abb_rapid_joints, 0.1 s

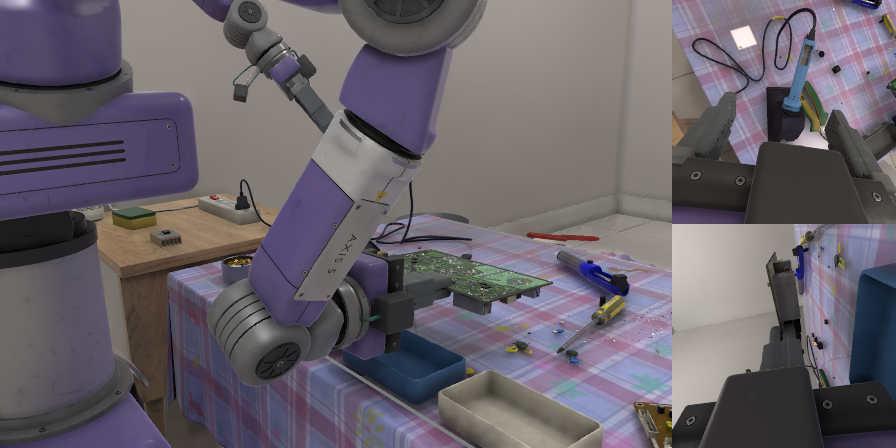R joints 53 84 -13 114 -58 -106 62, 354 -304 90, 100 5 -8, -8 0 -100, 1. L joints 35 46 29 109 -26 9 -28, 528 146 236, 41 -47 -78, -56 -81 18, 94. Torso joints 7. Camera -79 -738 317, 56 79 -25, 81 -58 -4
T_ROB_R: MoveAbsJ [52.7,84.1,-13.4,113.7,-58.3,-105.5,62.4], vmax, fine, tool0;
T_ROB_R: g_MoveTo 1.0;
T_ROB_L: MoveAbsJ [35.3,45.7,29.2,109.3,-26.2,8.7,-28.2], vmax, fine, tool0;
T_ROB_L: g_MoveTo 94.0;
Set_torso [6.9];

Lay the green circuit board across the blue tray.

T_ROB_R: MoveAbsJ [63.6,84.3,-12.9,113.5,-70.6,-104.5,58.5], vmax, fine, tool0;
T_ROB_R: g_MoveTo 0.0;
T_ROB_L: MoveAbsJ [35.2,45.5,29.3,109.4,-26.2,8.7,-28.2], vmax, fine, tool0;
Set_torso [6.0];
